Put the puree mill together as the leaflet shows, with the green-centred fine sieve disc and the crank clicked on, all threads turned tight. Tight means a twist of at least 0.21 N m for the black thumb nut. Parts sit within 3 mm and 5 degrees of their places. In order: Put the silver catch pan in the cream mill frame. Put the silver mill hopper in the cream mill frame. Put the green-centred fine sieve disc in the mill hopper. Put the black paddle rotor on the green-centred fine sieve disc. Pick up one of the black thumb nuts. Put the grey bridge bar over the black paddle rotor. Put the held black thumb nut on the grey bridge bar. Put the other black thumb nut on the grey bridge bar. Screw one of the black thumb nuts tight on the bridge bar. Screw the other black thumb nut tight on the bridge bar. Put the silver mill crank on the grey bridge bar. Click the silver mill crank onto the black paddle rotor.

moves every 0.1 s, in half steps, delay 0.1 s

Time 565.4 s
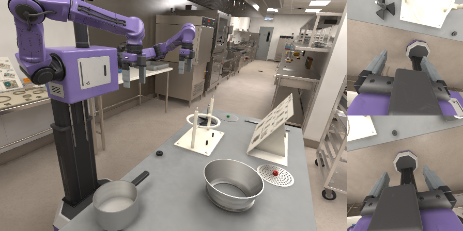C523 R461557461500600500453500412094e387489424 L519556546500600500453500412094e477534611

hold
B500500503
B499500511
B498500522
L499500504 B497500533
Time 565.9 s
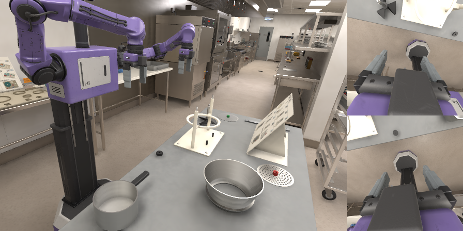C523 R462558463500600500454500411094e388489424 L519556549500600500454500411094e476534612

B497500543
R501498504 B496500552
L499500504 B495500560
R499500502 B494500567
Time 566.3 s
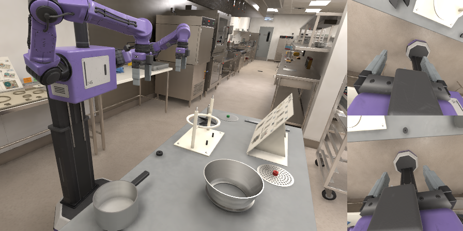C523 R468557476500600500467500406094e399489427 L512557569500600500467500406094e463534624

B494500573
B494500577
R499500502 B494499579
B494499580
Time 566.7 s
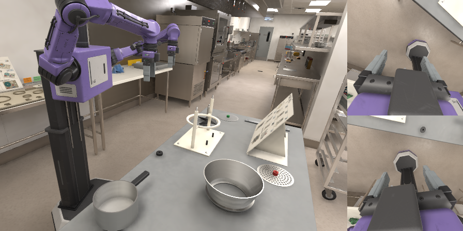C523 R474557499500600500488500401094e416489436 L496556599500600500488500401094e437534642

B493499580
B493499578
B494500575
B495500570
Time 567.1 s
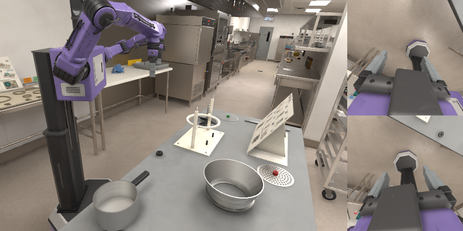C523 R474558524500600500512500401094e433489449 L472557627500600500512500401094e404534654

B495500564
B495500556
B496500547
L501498498 B497500538
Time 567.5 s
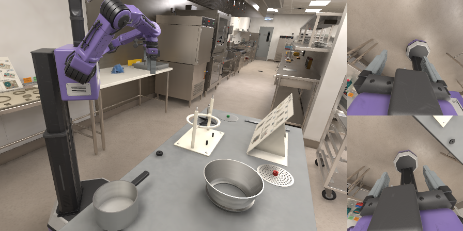C523 R470558543500600500530500405094e444489462 L449557644500600500530500405094e376534658

R501500496 B498500528
B498500517
R504500495 L505500498
hold
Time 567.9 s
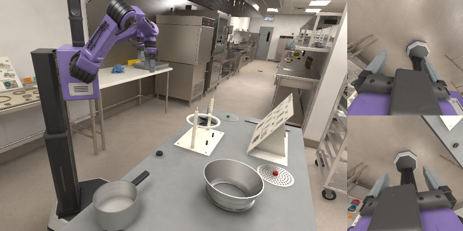C523 R467558550500600500537500407094e448489469 L439556649500600500537500407094e363534658

hold
hold
hold
hold
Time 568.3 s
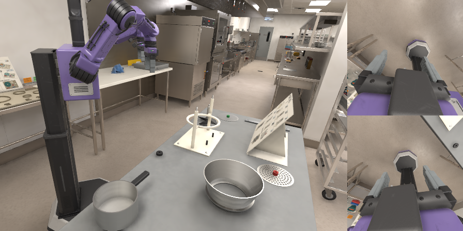C523 R467557549500600500537500407094e448489469 L440556649500600500537500407094e363534658

hold
hold
R513506494500508500462
R527514484500518500500
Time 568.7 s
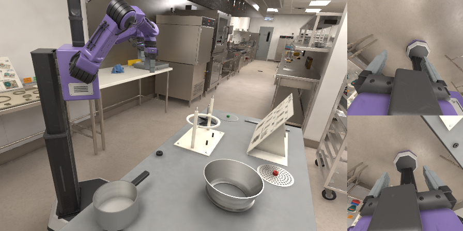C523 R467557549500600500536500407091e448489469 L440556649500600500537500407094e363534658

R552528465500536500500
R573540443500552500500
R590550417500564500500
R596554393500570500500e511520438
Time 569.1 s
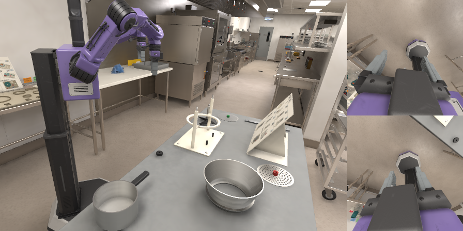C523 R476562543500600500516500401056e449490466 L440556649500600500537500407094e363534658

R595554378500570500500e504520427
R588552367500568500500e499522423
R580548360500564500500e494524420
R571546355498562499500
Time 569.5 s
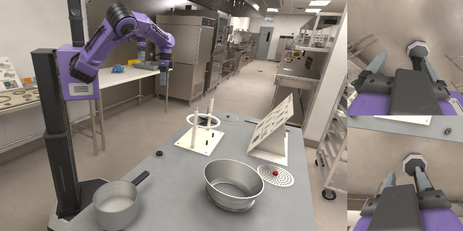C523 R492571524499600500477500403056e451494455 L440556649500600500537500407094e363534658

R562544350498558499500
R553544347498556499500
R543542344498554499500
R534540340498552499500e462530415
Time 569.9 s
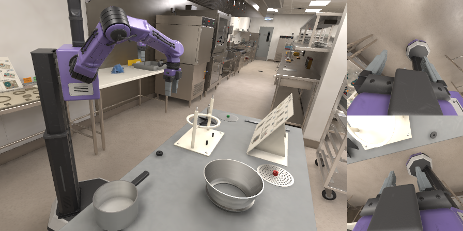C523 R502578499499600501446500416056e449499441 L440556649500600500537500407094e363534658

R522540338498552499500e454530419
R512538343498550499500e451542415
R502532372498540499500e464600395
R498522408498528499500e480662387
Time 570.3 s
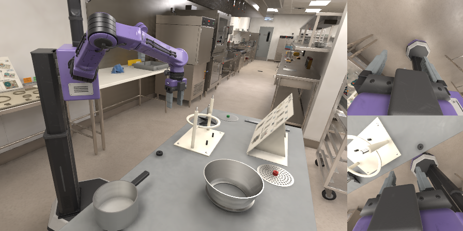C523 R506585473500600501424500435056e442505426 L440556649500600500537500407094e363534658

R496516431498522499500e488684405
R497514440498520499500e486666436
R497512442498520499500e486644461
R494512443498520499500
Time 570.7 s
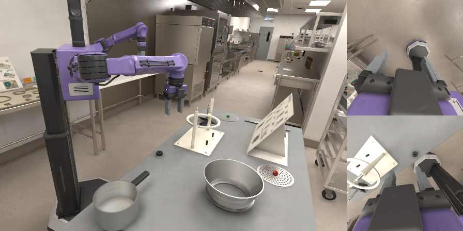C523 R505588461500600501416500446056e439531410 L440556649500600500537500407094e363534658

R487518421498528499500e468646483
R475530388497540501500e443634482
R462540358497552501500e417616482
R448544343497560501500e402590483
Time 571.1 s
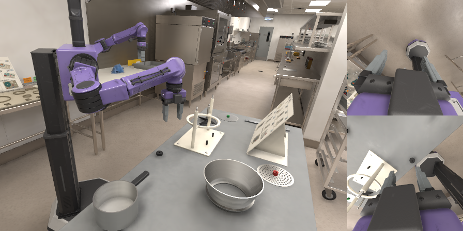C523 R503592448500600501408501460056e434555406 L440557649500600500537500407094e363534658

R438546343497564501500e394578489
R429548349497568501500
R421552354497572501500
R415556361497576503500
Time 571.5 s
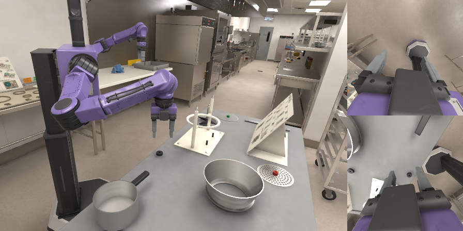C523 R493600423501600502400501495056e417570404 L440556649500600500537500407094e363534658

R418556370497578503500
R426554384497576501500
R446546405497562501500
R465534431497546501500
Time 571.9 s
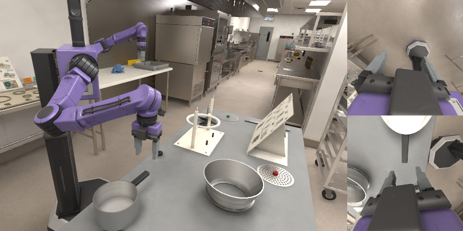C523 R480609402500600501407500537056e402578406 L440556649500600500537500407094e363534658

R481520457497526501500
R493508478
hold
R499500497498502499500
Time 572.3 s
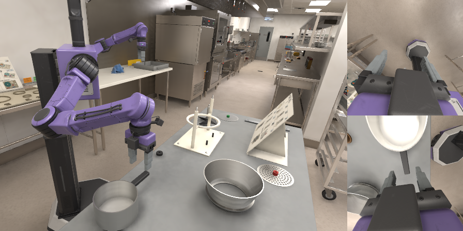C523 R477612396500600500414500551056e398581408 L440556649500600500537500407094e363534658

hold
hold
hold
R500514500e502514507
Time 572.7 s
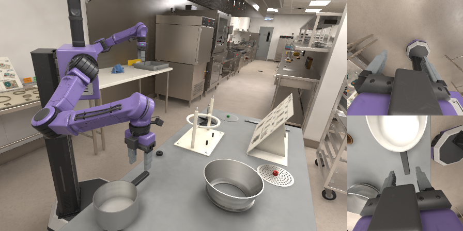C523 R477612395500600500414500552056e397581408 L440556649500600500537500407094e363534658

R500530500
R497556501502500501500
R497572501
R497576501
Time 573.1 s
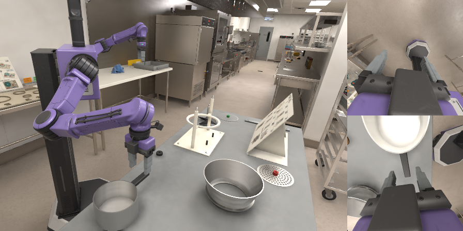C523 R477618395500600500414500552056e397584410 L440556649500600500537500407094e363534658

R499568502e492522516
R499550502
R500534500
R500518500
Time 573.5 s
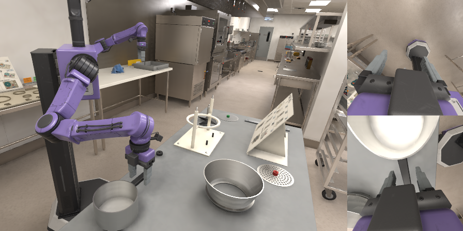C523 R477629396500600500414499552056e396589413 L440556649500600500537500407094e363534658

hold
hold
R500500500500500500460
R500500500500500500460
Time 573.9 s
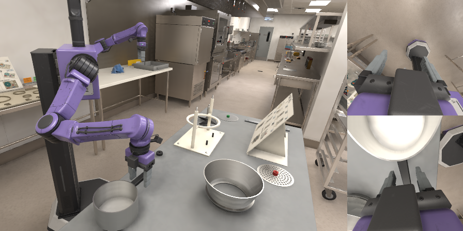C523 R477630395500600500414500552056e396589413 L440556649500600500537500407094e363534658

R500500500500500500460
R500500500500500500474
hold
hold
R500484500
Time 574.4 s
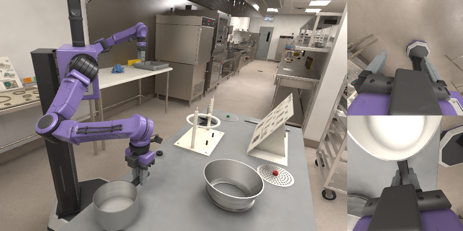C523 R477630396500600500415500552021e396589413 L440556649500600500537500407094e363534658

R499466502
R502436511497496501500
R508412526497490501500
R523396550497478501500
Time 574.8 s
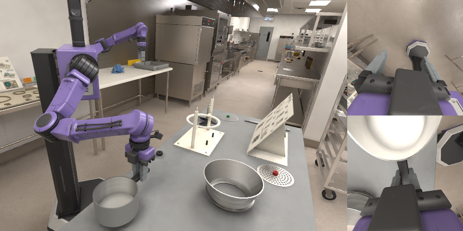C523 R477625396500600501414500551021e396587412 L440556648500600500537500407094e363534658

R539392572497468501500
R556396589497460501500e566442468
R567404599499456502500
R571410607500454500500
